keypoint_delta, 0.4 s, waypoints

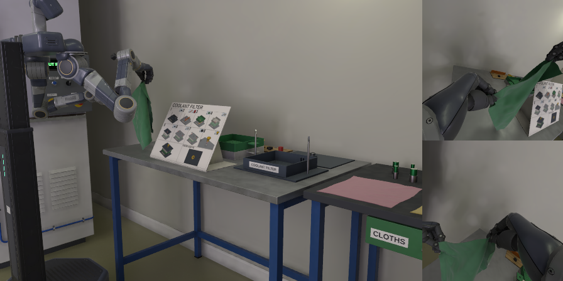R -355 38 2050, 1 84 53, 45 -48 75, 0, tips 14 51 123, 22 55 127, 2 52 128, -13 47 122, -28 49 109. L -459 181 2146, 65 45 -62, -73 14 -66, 0, tips 15 -51 123, 23 -56 127, 3 -48 125, -12 -47 122, -27 -49 109. Base. Camera 1270, 0 17 99, 100 1 0

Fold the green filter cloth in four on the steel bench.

R495505499506504494507504494t508540473i497472486m503483490r500500500l500500500 L487462500494541529493538529t507461474i495532484m502514492r500501500l500499500 B500500500
